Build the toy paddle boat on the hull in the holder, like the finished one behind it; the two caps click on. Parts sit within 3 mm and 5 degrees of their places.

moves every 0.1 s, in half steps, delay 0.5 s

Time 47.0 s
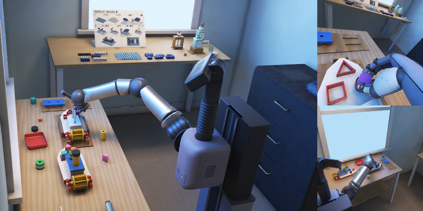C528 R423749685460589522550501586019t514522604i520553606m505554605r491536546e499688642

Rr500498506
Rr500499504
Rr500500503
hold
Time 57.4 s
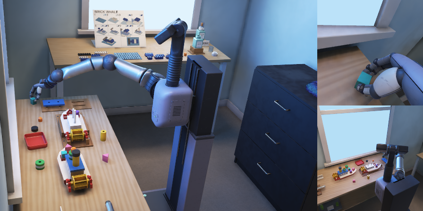C528 R355760728469588464425501566019t513521605i520552606m505554605r492534555e458700739

R547428461500514500500
R565420445500518500500r500500498
R577416437500522500500e544402499
R585422430500524500500
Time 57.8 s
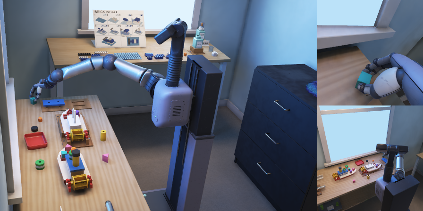C528 R355759728469588464425501567018t512522604i521552606m506554605r492534552e458699739

R591434426500528500500r500501498
R596454418499530498500
R602476415499530498500
R605496412501530498500
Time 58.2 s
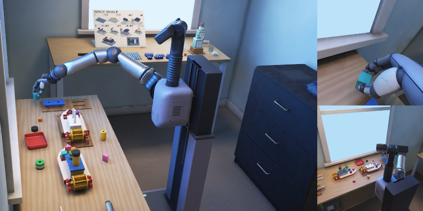C528 R362747722466588466431501572018t512522604i520552606m505554605r492534550e462689740

R605514412501530498500t503515496m500495498r500501499
R604524410501532498500
R604528410499532498500
R599528413499530498500
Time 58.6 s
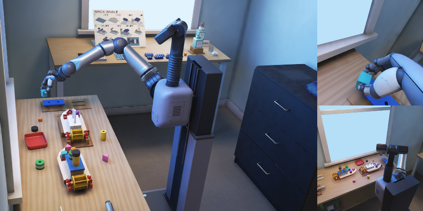C528 R377737710461588472443501582018t512522604i520552606m505554605r492535547e469674738

R591526422499528498500
R574526436499522498500
R553528455499516498500
R531524472
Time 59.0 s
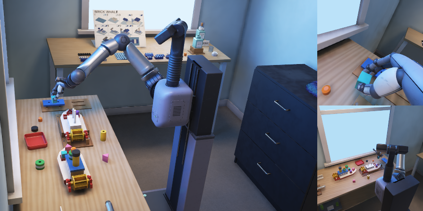C528 R394738696457588479458501591018t513522605i520552606m505554605r492536547e472667730

R515518487
hold
Ri498489496
hold
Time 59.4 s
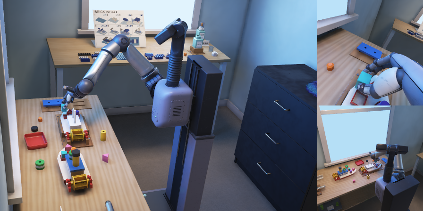C528 R408742683455588486473502596019t513522605i520552606m505554605r492536546e471664718

hold
R502504499500502500500
R504508499499504502500
R504510499499506502500
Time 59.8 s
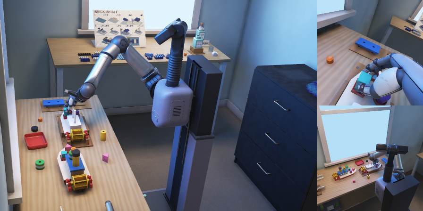C528 R410745681455588487475502597018t513522605i520552606m505554605r492536546e471664714

R504510499
R502508499
R502508499
R502508499
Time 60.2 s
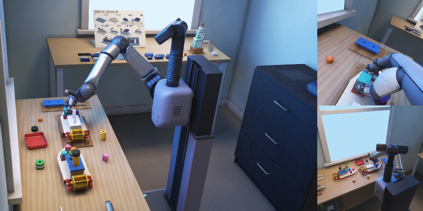C528 R410745681455588487476502597018t513522605i520552606m505554605r492536546e471664714

R501508498
R501510498
R501510498
R502512499
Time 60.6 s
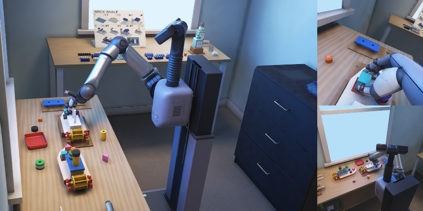C528 R411746681454588487478502597018t513522605i520552606m505554605r492536546e470665713

R502514499
R502512499t502510498i499493498m500497499
Rt500502500i500498500m500499500
Rt500499500i500501500m500501500
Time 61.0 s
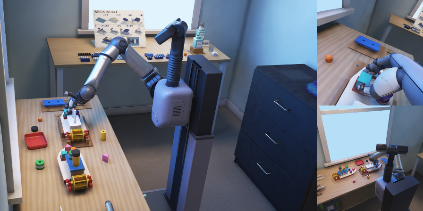C528 R411747681454588487478502597018t513522605i520552606m505554605r492536546e470665713

Rt500498500i500503500m500503500
Rt500497500i500504500m500504500
Rt500495500i500507500m500506500r500500501
Ri500508499r500499504
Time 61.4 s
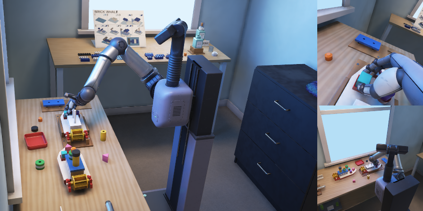C528 R411749681454588487478502597019t513521605i520552606m505554605r492536546e469666712

Rt500499499
Ri500503499m500502500r500499504
Rt500501500r500499505
hold
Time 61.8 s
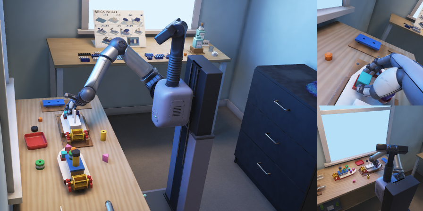C528 R411750681454588487478502597025t512519605i520556606m506557605r492536546e469666712

Rr500499504
hold
hold
R502476499
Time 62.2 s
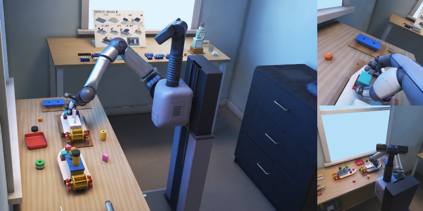C528 R411750681454588487478502597032t512517604i520562605m506561605r492535551e469666712

R502448499
R501412498
R503390497
R503374497
R506370494502498499500t500497499i500503500m500503500
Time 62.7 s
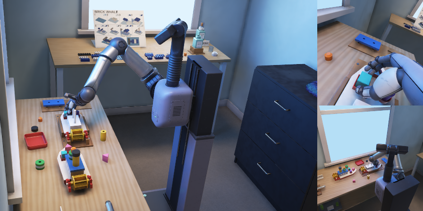C528 R411750681454588487478502597033t512517605i520562605m506562605r492534555e469666712

R518382478503488495500t500497499
R533402458504478493500t500497500
R550446437505466488500
R559486426507460488500
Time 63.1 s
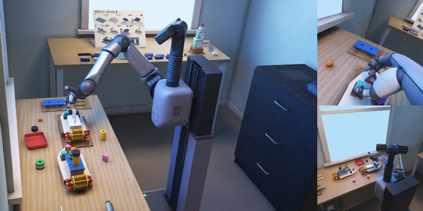C528 R411738681454588487478502597033t512517605i520562605m506562605r492534555e473662716

R563518418506456486500
R565532418508456485500
R566536415508456485500
R566538415510456486500
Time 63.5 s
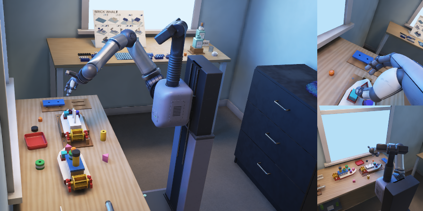C528 R413718678456589486473502596038t512514604i520565605m506565605r492534555e480656719

R566538415511456488500
R566538415511456488500
R566538415511456488500
R566536415513456488500
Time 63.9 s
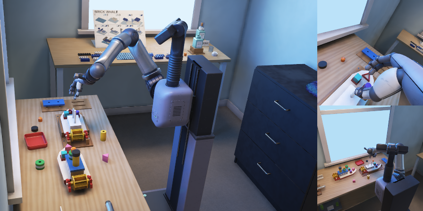C528 R423717666467592480451501587039t512513605i520565605m506565605r492534555e482655717

R566536415514454490500
R566536415514454492500
R566538415514456492500
R566538415515456493500
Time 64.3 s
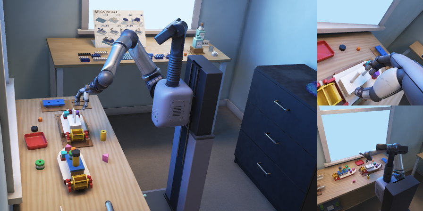C528 R434723652480596480431501572039t512513605i520565605m506565605r492534555e481655710

R567538413515456493500e510516430
R567538413515456495500
R568538414515456495500
R567540417514458498500
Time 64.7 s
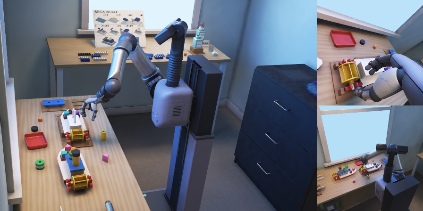C528 R446729638491598483415501552039t512513605i520565605m506565605r492534555e480657701

R559548426512462498500
R548556439510468499500
R530558462506480500500
R517552480
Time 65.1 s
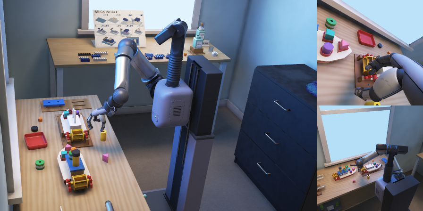C528 R457735624498600491404500529039t512513605i520565605m506565605r492534555e481660689

R506534494500496500500
R502518499
hold
hold
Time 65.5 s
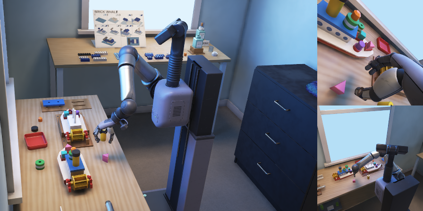C528 R467743611500600499400500507039t512513605i520565605m506565605r492534555e483665677

hold
hold
hold
R501518502
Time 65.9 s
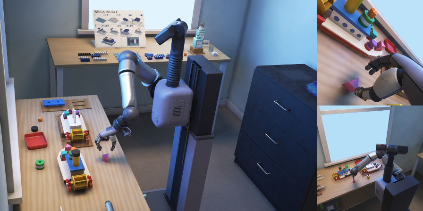C528 R469749609500600500400500502039t512513605i520565605m506565605r492534555e483668673

R501534502t500504500i500496500m500497500
R501546502502500499500t501505499i499499500m500498500e488522487
R501544502t500504500i500498500m500497500e478528490
R501540502t500505500i500496500m500495500e475530493
R500534500e478526496
R500524500t500504500m500495500e487518498
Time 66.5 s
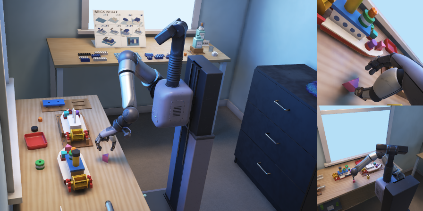C528 R469750609500600500400500502039t512513605i520565605m506565605r492534555e483668673

Rt500504500i500496500m500495500
Rt500504500i500496500m500495500
Rt500504500m500495500
Rt500504500i500496500m500495500
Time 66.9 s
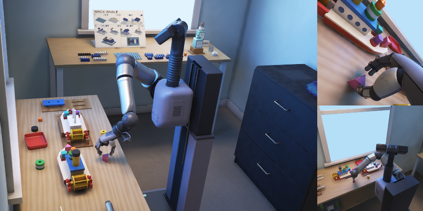C528 R469757609500600501400500502031t513518604i520562605m506561605r492534555e481672671

Rt500504500i500496500m500495500
Rt500499500m499500500
Ri499495500m500501500
Ri499495500
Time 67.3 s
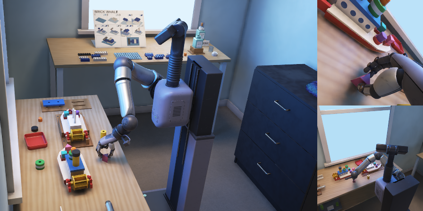C528 R469759609500600501400500502021t513522604i520557605m506555605r492534555e479675670

Ri500495500
Ri500494500
Ri500494500
Ri499493500
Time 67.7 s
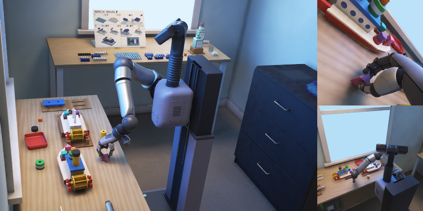C528 R469759609500600501400500502016t513524605i521554605m505551606r492534555e479675671

Rt500504499i499496499m500499499
Rt501508498i499496498m500497499r500500499
Rt501513497i498495497m500495498r500500497
R500504500t502514496i499496497m499494498
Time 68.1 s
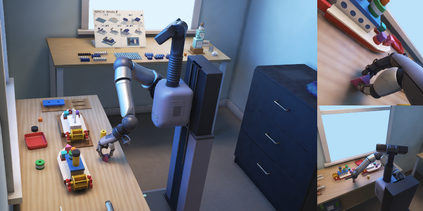C528 R469759609500600501400500502017t512522605i520550606m506553605r492534555e479675671

hold
Rt503512497m500496498r500500498
Rt502508498m500497499r500500498
Rr500500498
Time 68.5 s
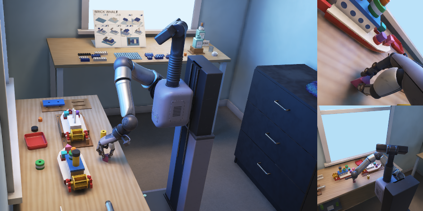C528 R469759609500600501400500502014t512522605i520546607m505552605r492534555e479675671

Rr500500498
Rr500500498
R499490504500502500500
R495468512500506500500
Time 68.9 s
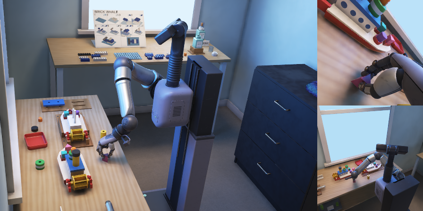C528 R469759609500600501400500502012t512524604i521547606m505551605r492534552e479675670

R483444528500512500500r500501499
R469424549500520500500
R456414568500528500500
R449408578500532500500
R445406581500534500500r500501499
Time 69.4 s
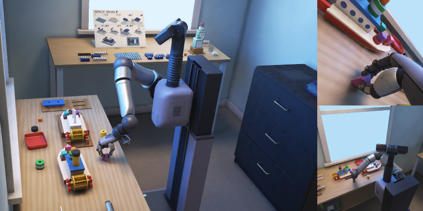C528 R469759609500600501400500502012t512524604i521547606m505552605r492534549e479675671

R445404581502534499500t501509498i498494498m500495498
R445408586502536499500t501510498i498493498
R442418591502538499500t501511498r500501499
R438434598502542501500i498493497
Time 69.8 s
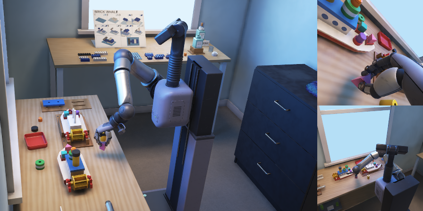C528 R463746617500600500401500514012t512524604i521547606m505552605r492535548e478669679

R431452604502544501500t501507499i499495498m500497499
R428472608502546501500t502507498
R427492612502546499500
R426504613502548499500t502508498
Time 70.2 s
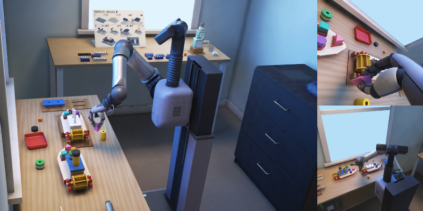C528 R454730631501600500406501533012t512524604i520547606m505551605r492536548e477662693

R426510614502548499500
R426510613502548499500
R426512613500548500500
R426512613501548502500
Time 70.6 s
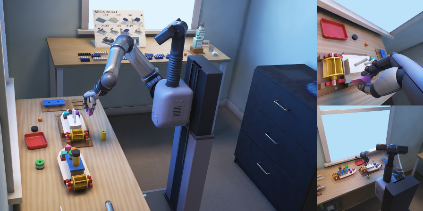C528 R442722649501600501417500556012t512524605i521547606m505551605r492536547e476659706

R427516612502546501500
R435524601502542501500
R446536583502536499500
R460548562500526500500
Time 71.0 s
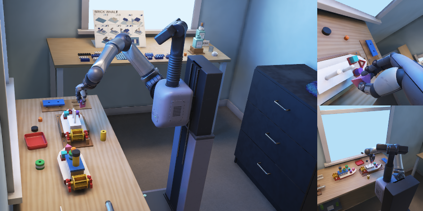C528 R430723668502600501435501576012t512524604i521547606m505551605r492536547e474662716

R473556542500518500500
R483562526500512500500
R492566515
R496566507
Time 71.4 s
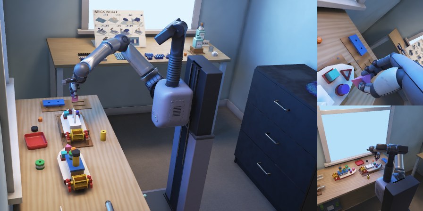C528 R418726686502600501458500591012t512524604i521547606m505551605r492536547e471665723

R501560502
R502544499
R502526499
hold
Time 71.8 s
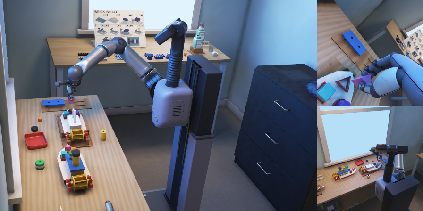C528 R413735693503600500468501595012t512524604i521547606m505551605r492536547e468670725

hold
hold
hold
hold
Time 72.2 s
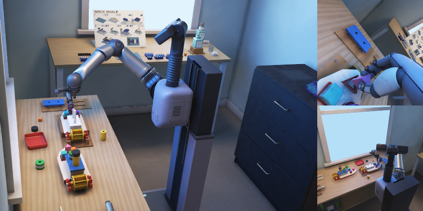C528 R412744694503600500469501595012t512524604i521547606m505551605r492536547e465673725

R503500497
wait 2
R501500496502502499500
R500502494503502495500
R498506492502504493500
R498510494
R499510498
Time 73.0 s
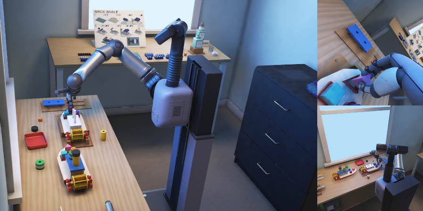C528 R413745694503600500468501595012t512524604i521547606m505551605r492536547e465674725

R502508499
R502508499
R502510499
R502510499
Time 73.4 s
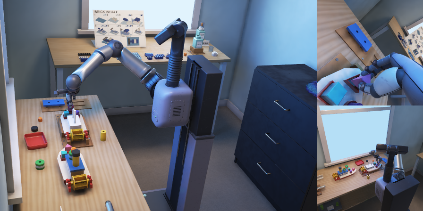C528 R412745693505600501470500595012t512524604i521547606m505551605r492536547e464674723

R502510499
R504510499
Rt501509498m501496498
Rt501510497i498494498m501495498
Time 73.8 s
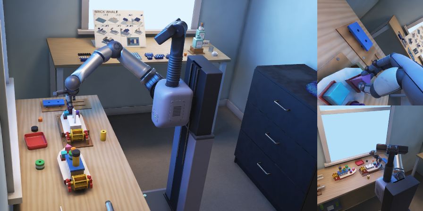C528 R412747693506600501470501595012t512524604i521547606m505551605r492536547e463675723

R501502498t501511497
Ri498493497m500495498
hold
hold
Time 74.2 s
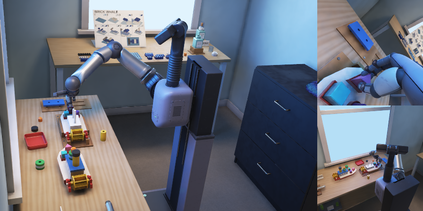C528 R412748693506600501470501595012t512524604i521547606m505551605r492536547e463676723

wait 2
R501504498
R501508498t502517495i497491497m500492497
R501512498t503520493i497489496m499490496
R502516499t503521492i497488495m499489495
R502516499t503520493i497487495
R502516499
R502518499
